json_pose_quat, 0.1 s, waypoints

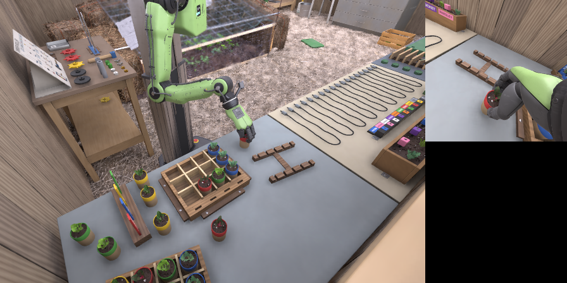R 455 -258 885, 10 15 -98, 83 -57 0, 40, tips 15 19 124, 24 74 125, 6 74 125, -10 40 62. Base. Camera 631 -906 1485, -32 64 -69, 90 44 -2
{"arm": {"position": [0.455, -0.258, 0.885], "rotation": [0.042, -0.881, -0.464, -0.079], "gripper": 0.040, "thumb": [0.015, 0.019, 0.124], "index": [0.024, 0.074, 0.125], "middle": [0.006, 0.074, 0.125], "ring": [-0.010, 0.040, 0.062]}, "base": [0.000, 0.000, 0.000]}

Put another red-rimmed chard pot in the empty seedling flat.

{"arm": {"position": [0.454, -0.257, 0.921], "rotation": [0.041, -0.882, -0.464, -0.079], "gripper": 0.026, "thumb": [0.015, 0.027, 0.123], "index": [0.024, 0.070, 0.125], "middle": [0.006, 0.070, 0.124], "ring": [-0.010, 0.041, 0.057]}}
